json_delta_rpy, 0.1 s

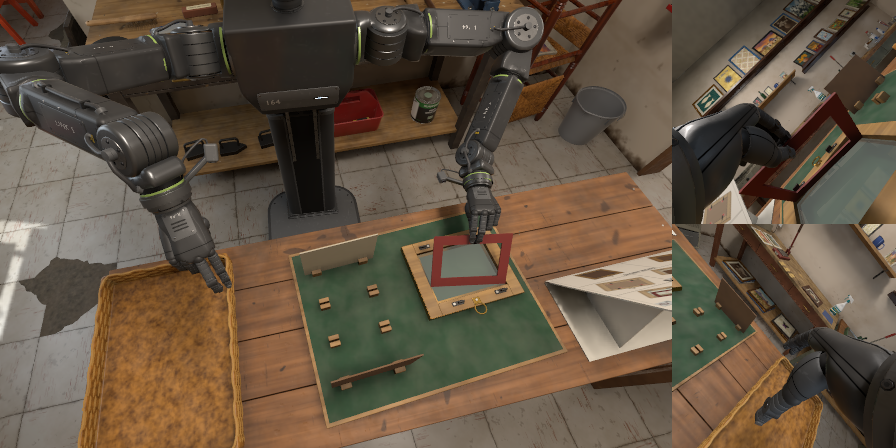R 553 -166 312, -1 0 -100, 95 30 0, 81, tips 13 -11 103, 20 89 104, 5 90 105, -9 34 56, -18 33 50. L 494 358 125, 72 -8 -69, -66 22 -72, 0, tips 13 -35 104, 19 -45 105, 5 -43 106, -9 -36 47, -19 -35 43. Base. Camera 795 1 808, -49 6 -87, 14 99 -1

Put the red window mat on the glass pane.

{"left": {"position": {"x": 6.2, "y": -2.8, "z": -0.6}, "rotation": {"roll": 0.1, "pitch": 0.1, "yaw": 2.9}}}
